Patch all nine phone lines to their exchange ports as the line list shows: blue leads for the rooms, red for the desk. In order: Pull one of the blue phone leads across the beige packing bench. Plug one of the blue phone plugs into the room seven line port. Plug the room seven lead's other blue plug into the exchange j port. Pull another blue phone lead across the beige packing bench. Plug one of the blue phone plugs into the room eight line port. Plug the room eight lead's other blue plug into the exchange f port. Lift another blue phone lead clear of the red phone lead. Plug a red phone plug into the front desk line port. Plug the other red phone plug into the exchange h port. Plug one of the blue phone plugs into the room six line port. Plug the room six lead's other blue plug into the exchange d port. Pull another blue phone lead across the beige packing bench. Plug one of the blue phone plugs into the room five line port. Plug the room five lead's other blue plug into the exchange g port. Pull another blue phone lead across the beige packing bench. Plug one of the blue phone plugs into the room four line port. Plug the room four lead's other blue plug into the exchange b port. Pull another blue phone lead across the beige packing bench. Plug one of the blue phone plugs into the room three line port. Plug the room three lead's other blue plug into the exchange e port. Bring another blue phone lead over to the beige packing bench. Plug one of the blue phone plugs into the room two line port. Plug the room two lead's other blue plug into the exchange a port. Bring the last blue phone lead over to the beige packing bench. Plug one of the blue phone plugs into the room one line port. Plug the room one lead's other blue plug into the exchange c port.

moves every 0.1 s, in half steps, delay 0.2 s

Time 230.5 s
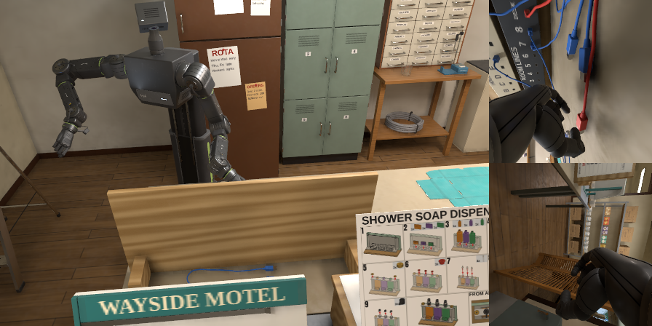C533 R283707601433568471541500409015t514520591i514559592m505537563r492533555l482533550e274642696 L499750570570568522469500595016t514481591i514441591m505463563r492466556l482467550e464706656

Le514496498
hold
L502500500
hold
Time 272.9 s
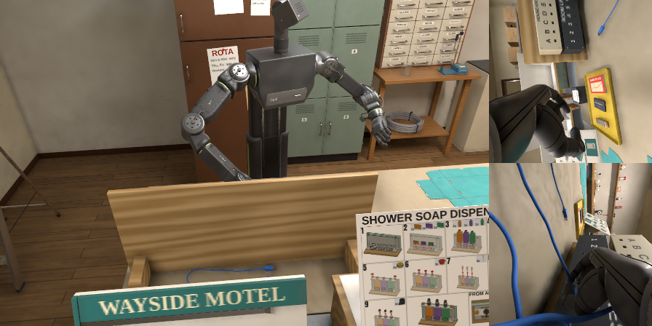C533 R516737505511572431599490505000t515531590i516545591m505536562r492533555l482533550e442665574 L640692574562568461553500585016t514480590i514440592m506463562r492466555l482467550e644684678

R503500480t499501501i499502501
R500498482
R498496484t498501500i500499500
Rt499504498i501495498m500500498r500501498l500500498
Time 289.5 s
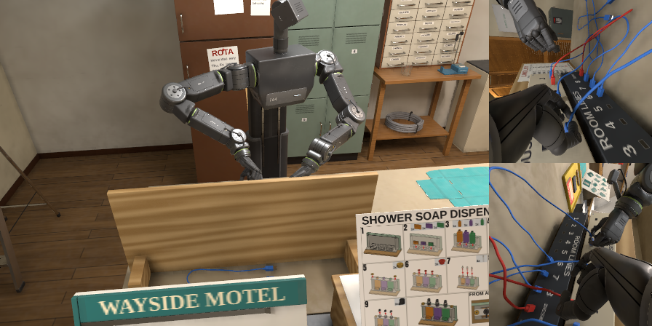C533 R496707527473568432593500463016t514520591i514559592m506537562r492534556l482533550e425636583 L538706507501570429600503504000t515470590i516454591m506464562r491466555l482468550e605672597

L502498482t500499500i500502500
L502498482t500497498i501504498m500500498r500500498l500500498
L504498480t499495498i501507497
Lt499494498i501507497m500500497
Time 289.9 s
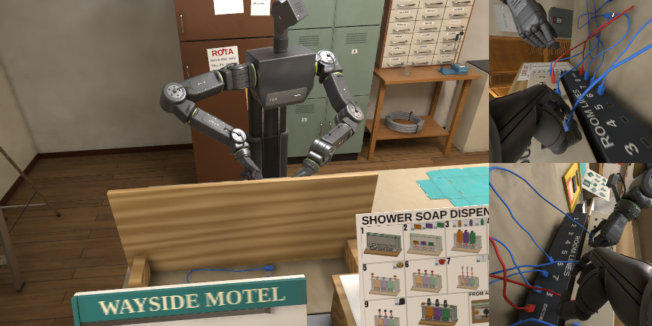C533 R496707527473568432593500463016t514520591i514559592m506537562r492534556l482533550e425636583 L538706505501570429600503503000t516469590i516453591m505463562r492466556l483468550e602671596

Lt499492497i501508496m500500497r500500498l501500498
Lr500500498
Lm500500497r500500498l501500498
Lr500500498l500500498
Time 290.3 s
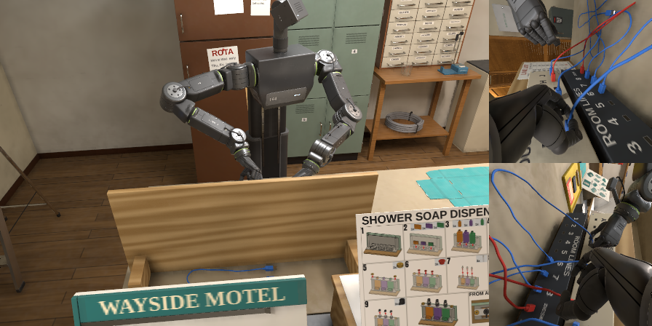C533 R496707527473568432593500463016t514520591i514559592m506537562r492534556l482533550e426636583 L538705503501570429600503503000t517469589i516454590m505463558r492466553l483468548e601671596

hold
L504500497t499495498i501504498m500500501l500499500
L503498504t498502500i500497500r500500502l500500503
L505492511t498506501i499492501m500502504
L503484523t497508502i498491502
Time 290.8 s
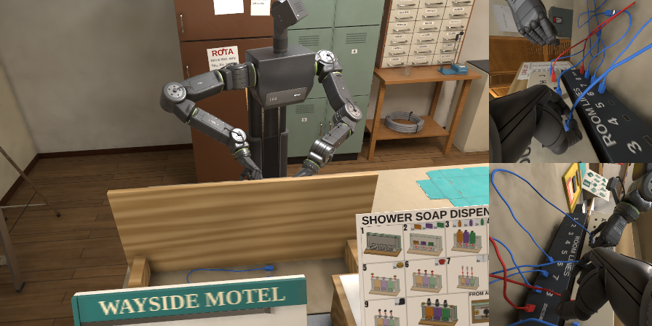C533 R496707527473568432593500463016t514520591i514559592m506537562r492534556l482533550e426636583 L538705503501570429600503503000t517469589i516453590m505463557r492466551l483467546e601671596

L510472546502502500500t498507502i498492502m500501503r500500502
L523468571504506501500i499497501m500499503l500500501
L550488595510512497500t500501500
L579516609515518496500t500503500i500498500r499500502l500500501e606510554
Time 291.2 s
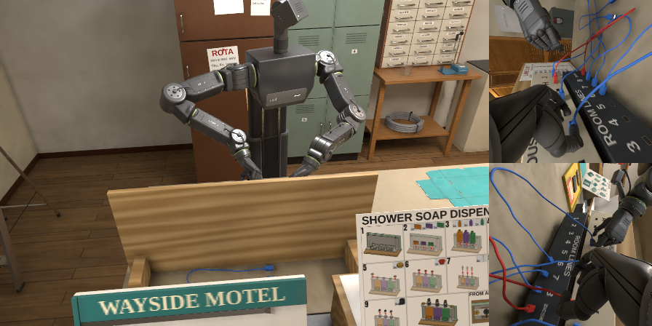C533 R496707526473568432593500463016t514520591i514559592m506537562r492534556l482533550e425636583 L540702509500571429600503503010t514477591i514444592m505464561r492466554l482468549e608672598

L598538615519522494500t500503500i500497500
L604548616521524495500t500503500
L604550618521524495500
L604550618521524495500
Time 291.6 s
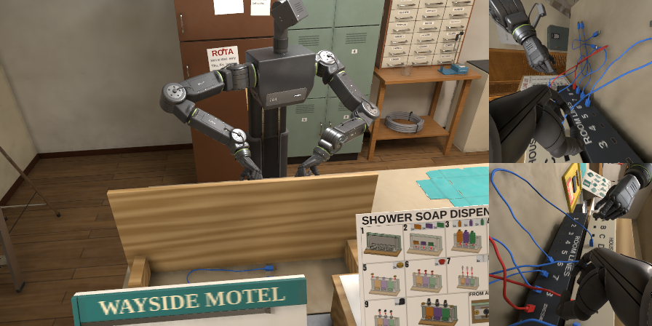C533 R496707527473568432593500463016t514520591i514559592m506537562r492534556l482533550e425637583 L554706528495577436600500492015t514480591i514441592m505464562r491466556l482468550e627674609

L604550618521524495500
L604550618523524495500i500500499
L604552618523524495500
L604550616521524495500
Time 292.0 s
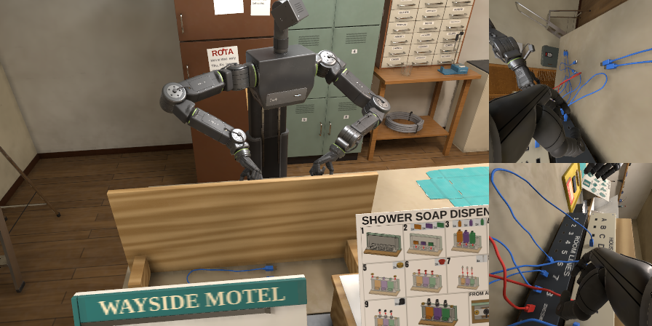C533 R496707527473568432593500463016t514520591i514559592m506537562r492534556l482533550e425637583 L572715548489584446598498478015t514480591i514441592m505464562r491466556l482468550e642674625

L604550616521524495500
L602550618521524495500e547474578
L600556615521524495500
L593562607519522494500
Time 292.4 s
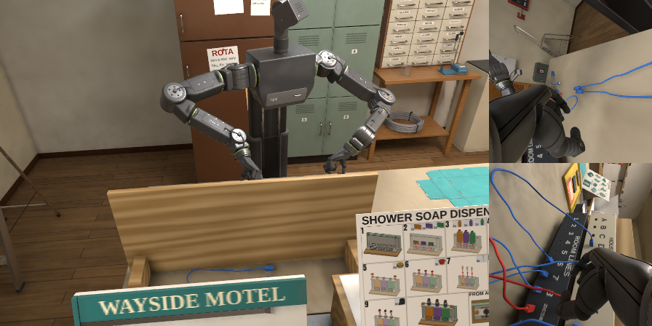C533 R496707527473568432593500463016t514520591i514559592m506537562r492534556l482533550e425637583 L589724569485589458594499465015t514480591i514441591m505464562r491466556l482468550e651671640

L574576584517518496500
L551586559513512496500
L526578532
L510556515
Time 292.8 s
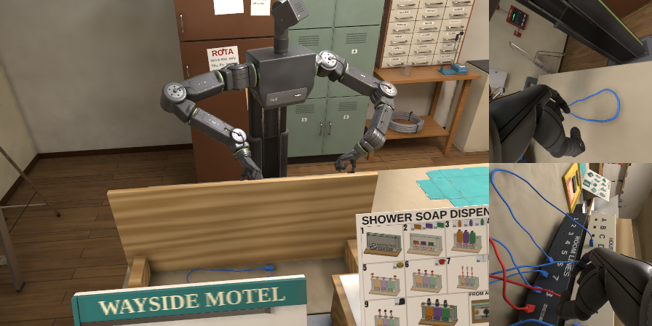C533 R496707527473568432593500463016t514520591i514559592m506537562r492534556l482533550e425637583 L603736584483593468589500454015t514480591i514441591m505464562r491466556l482468550e654670649

L503530506
L501512504
hold
hold
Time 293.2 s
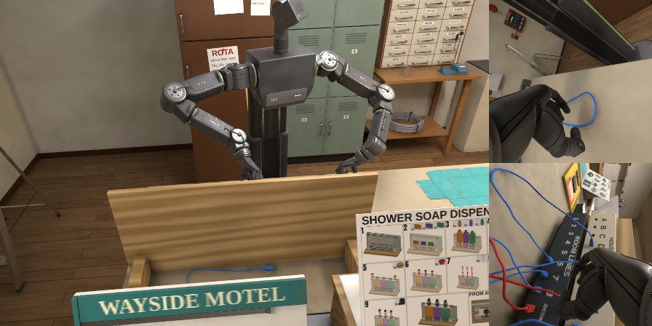C533 R496707527473568432593500463016t514520591i514559592m506537562r492534556l482533550e425637583 L604744586484594470589500453015t514480591i514441591m505464562r491466556l482468550e653673649

hold
L498506502500502500500t500497500i500502501
L498514502t500495500i500505501
L498528502i500505500
L496538503i500504500
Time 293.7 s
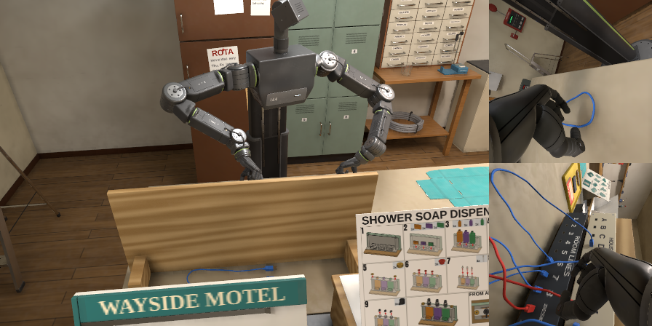C533 R496707527473568432593500463016t514520591i514559592m506537562r492534556l482533550e425637583 L604745586484594470588500453014t514479591i514442592m505464562r491466556l482468550e653673649

L498542504
L498536504t500499500
L498526502t500501499i500503499r500500499
L500518502t501496497i502508496m500500498r500500498l500499499
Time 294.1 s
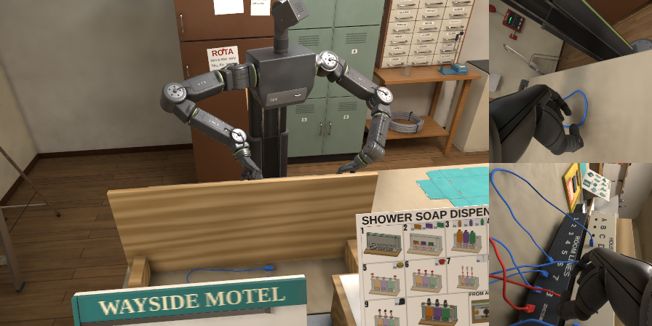C533 R496707527473568432593500463016t514520591i514559592m506537562r492534556l482533550e425637583 L603751586483594470588500453008t514475591i515446592m505464562r491466556l482468550e650677648

Lt500501499i500502499m500499500r501500500l500499500
Lt501496499i501504499m500500499r500500499l500500499
Lt500501502i499496502m500500501r500500501l500500501
hold
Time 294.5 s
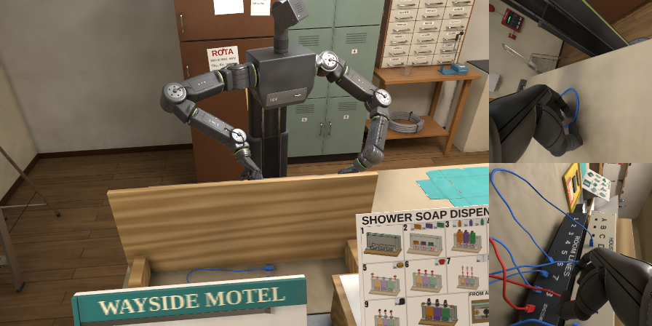C533 R496707527473568432593500463016t514520591i514559592m506537562r492534556l482533550e425637583 L603754586484594470588500453004t515474589i515451590m505463561r492466555l482467549e649678648

hold
Li499497501
hold
Lt500497500i500502500
L500502502t500495500i501504500
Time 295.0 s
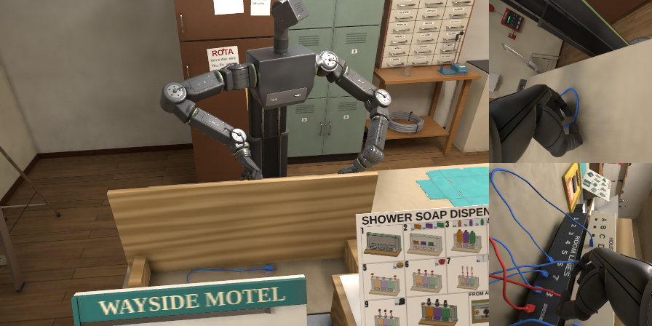C533 R496707527473568432593500463016t514520591i514559592m506537562r492534556l482533550e425637583 L603754586484594470588500453006t515474590i515447591m505464562r492466555l482467550e649678648

hold
Lt500496500i500504500
Li500504501
Lt500498500i500504501
Lt500497500i500504500
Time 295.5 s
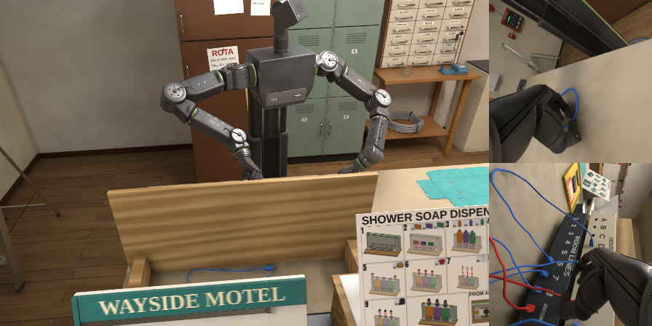C533 R496707527473568432593500463016t514520591i514559592m506537562r492534556l482533550e425637583 L603754586484594470588500453000t514469590i515452591m505464562r492466555l482467550e649678648

Lt500497500i501504500
L502502500t500496500i501504500
Lt500496500
Lt500495499i500505499
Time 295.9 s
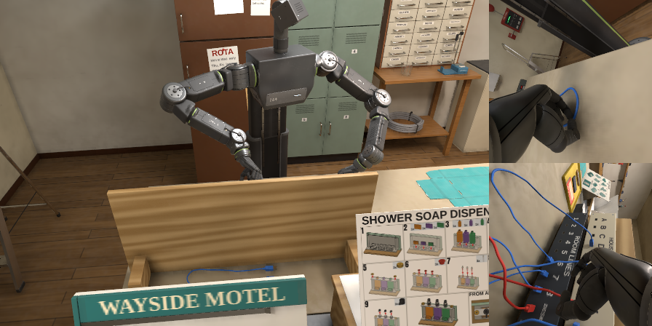C533 R496707527473568432593500463016t514520591i514559592m506537562r492534556l482533550e425637583 L603754586484594470588500453000t515467591i516455591m505464562r492466555l482467550e649678648

Lt500495497i500505497
Lt502487491i502513491m500500498r500500498l501500498
L500502500t504480484i505519485m500500497
Lt504478483i505520484r500500497
Lm500500497l500500498
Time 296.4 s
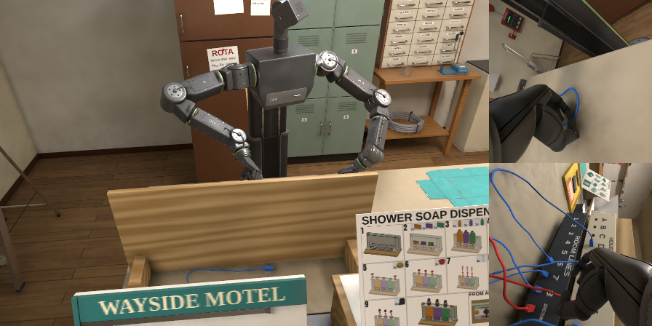C533 R496707527473568432593500463016t514520591i514559592m506537562r492534556l482533550e425637583 L603754586484594470588500453000t515466591i516455592m505464560r492466554l482467548e649678648

Lm500500497r500500498
Lr500500498l500500498
Lm500500497r500500498l501500498
Lr500500498
L500498502m500500498r500500498l500499498
L500490502m500500498r500500498
L500478502m500499498r500499498l500500498
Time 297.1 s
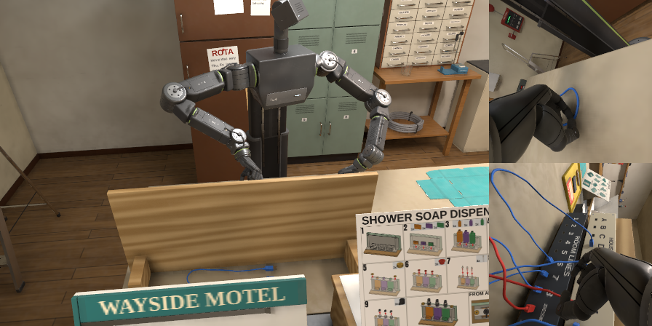C533 R496707527473568432593500463016t514520591i514559592m506537562r492534556l482533550e425637583 L603754586484594470588500453000t514465591i516455592m505463555r492467550l483467545e650678648

L496454499500498502500t503482486i504517487l500499498
L490430497499492504500t502486490i503513491m500499498r500499498
L477406487503480508500t502489492i502511493
L462392479504466513500t502486491i503513492r500499499
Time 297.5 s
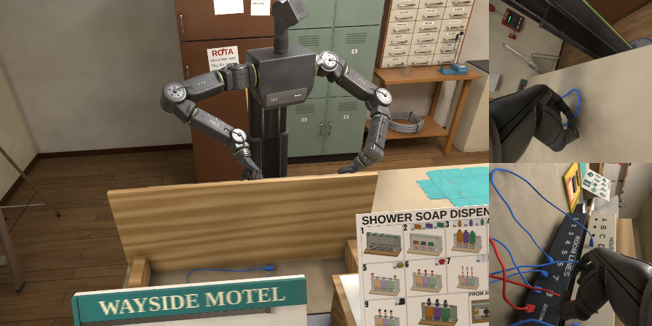C533 R496707527473568432593500463016t514520591i514559592m506537562r492534556l482533550e425637583 L603749586484594470589500453000t514465591i516455592m505463553r492466548l482466543e652675649

L449384469506454519500t502484489i503515489
L444382467507446521500t503482487i504517487m500500501r499499500
L440380466507444523500t504480485i505518485r499499500e516470502
L440380466507442523500t504479483i505520484
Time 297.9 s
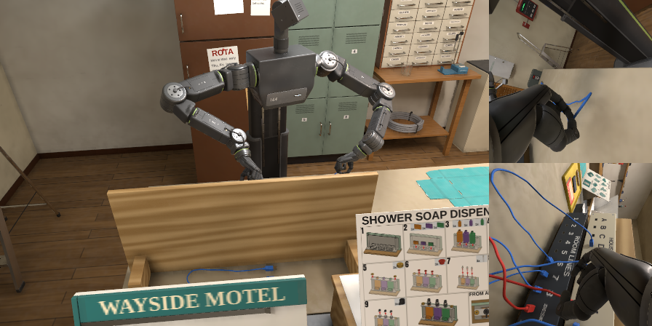C533 R496707527473568432593500463016t514520591i514559592m506537562r492534556l482533550e425637583 L597731582483593469596508473000t514466591i516455592m505462552r492465547l482465542e655670651

L438380464507442523500t504478482i505520483r500499500
L438380464507442523500
L438380464505444523500
L438382466505444523500i505520483
